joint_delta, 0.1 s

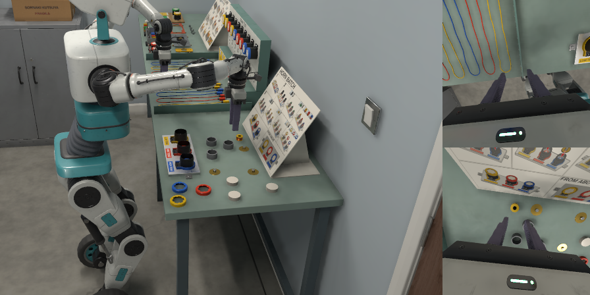R joints 105 24 -110 77 107 -80 57, 539 -137 77, -1 0 -100, -14 -99 0, 45. L joints 137 47 -126 130 -65 73 -118, 330 195 131, 0 0 -100, -13 -99 0, 60. Torso joints 343. Base. Camera -80 -1683 937, 30 81 -50, 95 -32 5

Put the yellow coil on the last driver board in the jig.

R479458492420503510463500 L500501500500500500499500
